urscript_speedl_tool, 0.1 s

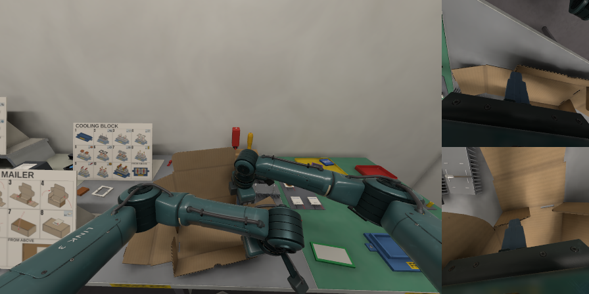R 71 461 376, -2 99 13, 21 13 -97, 0. L 105 465 222, -5 95 30, -98 1 -20, 0. Base. Camera 545, 0 50 87, 100 0 0

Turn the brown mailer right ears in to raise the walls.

speedl(in_tool([0.000, 0.000, 0.000, 0.00, 0.00, 0.00]), a=5) # right
rq_move(255) # right
speedl(in_tool([-0.077, -0.003, 0.014, 0.02, -0.44, 0.00]), a=5) # left
rq_move(255) # left
set_base([0.000, 0.000, 0.00])
